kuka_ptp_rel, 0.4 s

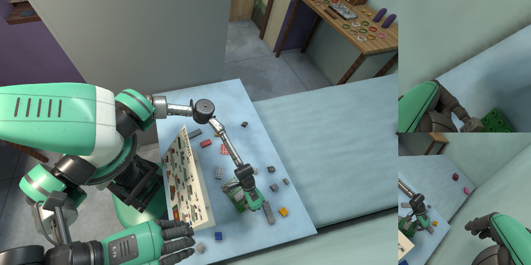R joints 111 18 -21 78 72 -114 -5, 522 -111 1257, 18 8 -98, 56 81 16, 96, tips 15 -12 123, 21 106 124, 4 106 125, -13 107 122, -28 104 102. L joints 89 41 -85 73 75 -44 6, 692 188 755, 3 2 -100, -88 47 -2, 5, tips 18 -30 125, 16 -55 126, 6 -45 63, -10 -43 56, -22 -42 51. Torso joints 155. Base. Camera 605 -72 1697, -30 43 -85, 84 54 -3

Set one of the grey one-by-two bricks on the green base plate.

L: PTP_REL {A1 -0.32, A2 0.28, A3 -1.11, A4 1.74, A5 -4.56, A6 1.37, A7 3.21}
L: GRIP(0.0)
L: SET_thumb({thumb_x -1.5, thumb_y -0.1, thumb_z -0.8})
